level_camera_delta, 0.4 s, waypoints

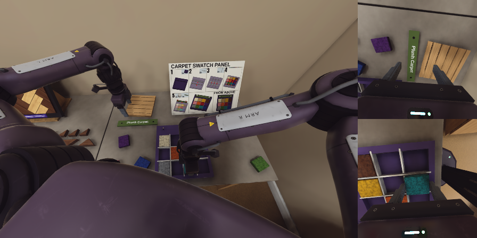R 50 565 142, 5 100 -3, 7 -4 -100, 64. L -278 493 422, 0 100 0, -7 0 100, 85. Base. Head 22 55. Camera 1435, 0 82 58, 100 0 0

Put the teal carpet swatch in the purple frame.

R502507498504500504488 L500500500 B500500500
